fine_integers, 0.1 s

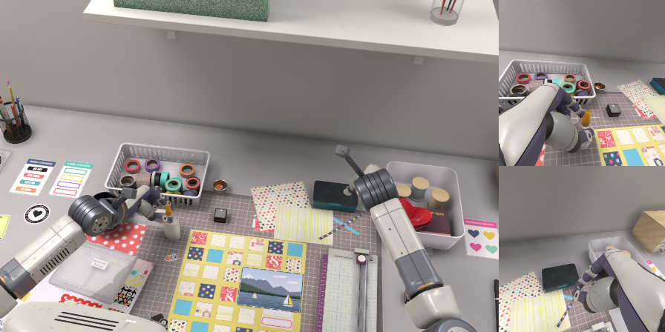R 675 -445 187, 32 34 -88, 71 -70 -2, 0, tips 16 38 124, 16 53 126, 6 44 69, -10 41 61, -22 40 55. L 680 -6 93, 0 -71 -70, -100 0 0, 9, tips 16 -29 124, 16 -61 126, 6 -45 63, -10 -43 56, -22 -42 51. Base. Camera -163 -168 1170, 68 -3 -73, -2 -100 2
67515,-44518,18748,-26492,-10959,-6440,0,1595,3840,12384,1633,5326,12574,615,4353,6859,-982,4090,6059,-2172,4045,5465,68016,-560,9313,17571,-17568,7335,944,1639,-2865,12419,1573,-6111,12555,632,-4505,6291,-1033,-4287,5604,-2213,-4201,5071,0,0,0

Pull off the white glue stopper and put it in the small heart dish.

67506,-50028,18578,-27954,-10133,-5505,47,1689,4225,12283,1724,5007,12424,610,4352,6934,-998,4017,6107,-2139,4046,5458,68017,-552,9334,17569,-17568,7335,0,1809,-4167,12091,1757,-4849,12156,629,-4523,6307,-1046,-4313,5600,-2159,-4152,5103,2,18,-1
